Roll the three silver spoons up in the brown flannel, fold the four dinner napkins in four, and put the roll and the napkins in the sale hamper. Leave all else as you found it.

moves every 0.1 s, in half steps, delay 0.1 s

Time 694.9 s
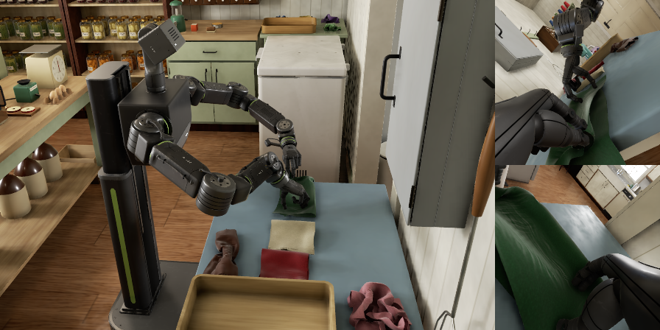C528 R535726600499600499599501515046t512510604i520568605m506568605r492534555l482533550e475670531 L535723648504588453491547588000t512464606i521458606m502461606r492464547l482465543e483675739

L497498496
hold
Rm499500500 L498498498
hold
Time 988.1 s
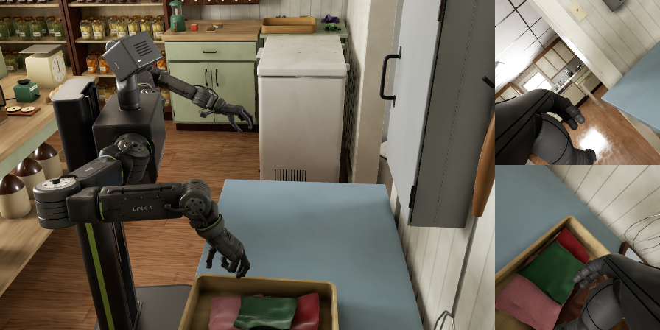C528 R481684471475597503596525487059t512503605i520575606m505575606r491533556l482533550e395636472 L494688680548587486417550524034t512484604i520438606m505437605r492466555l482467550e389642722

R430482507502500504500t500495500i500505500m500505500
R434482505
R441484506t500496500i500504500m500504500
R447484505501500502500t500496500i500503500m500503500
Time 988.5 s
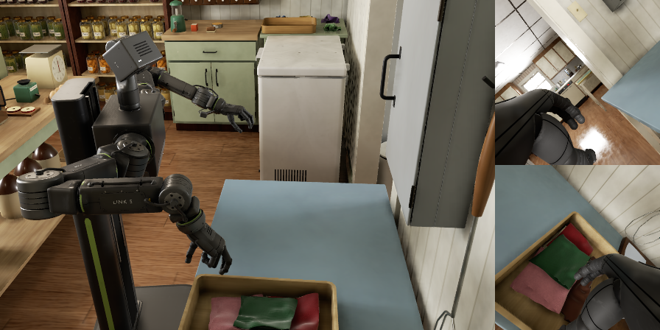C528 R471681472474596503596526487070t512498605i520581606m505581606r491533556l482533550e386633476 L494688680548587486417550524034t512484604i520438606m505437605r492466555l482467550e389642722

R456488505t500496500i500504500m500504500
R466492503
R479494501501500502500
Rm500501499
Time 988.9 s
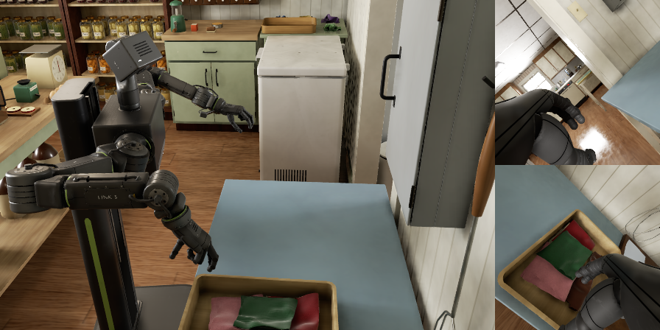C528 R463679473473596504595527488079t512494604i520586605m505585606r491533556l482533550e379632479 L494688680548587486417550524034t512484604i520438606m505437605r492466555l482467550e389642722

R496498500
hold
hold
hold
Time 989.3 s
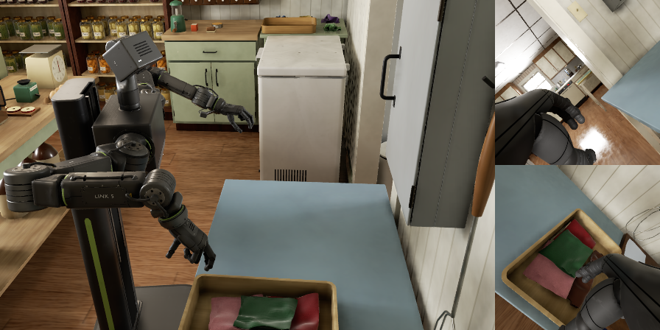C528 R462679473473596504595528488079t512494604i520586605m505586605r491533556l482533550e378632480 L494688680548587486417550524034t512484604i520438606m505437605r492466555l482467550e389642722

hold
hold
hold
hold
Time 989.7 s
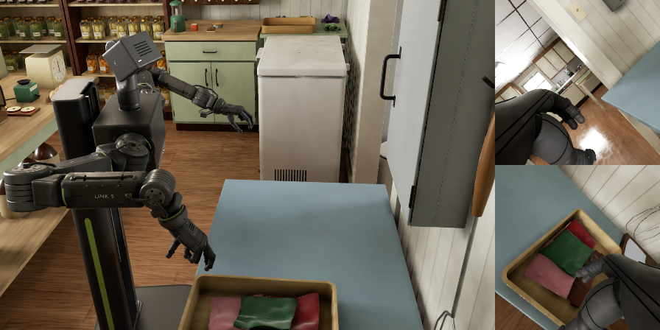C528 R462679473473596504595528488079t512494604i520586605m505586605r491533556l482533550e378632480 L494688680548587486417550524034t512484604i520438606m505437605r492466555l482467550e389642722

hold
hold
hold
hold
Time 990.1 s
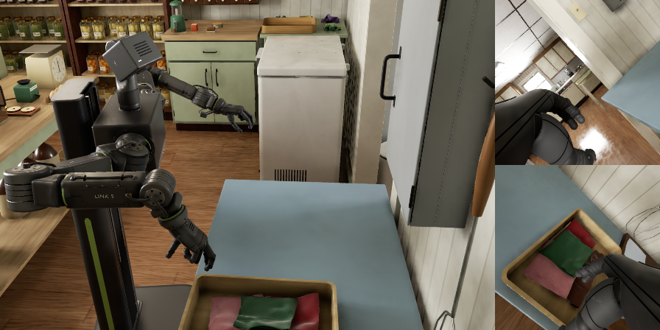C528 R462679473473596504595528488079t512494604i520586605m505586605r491533556l482533550e378632480 L494688680548587486417550524034t512484604i520438606m505437605r492466555l482467550e389642722

done
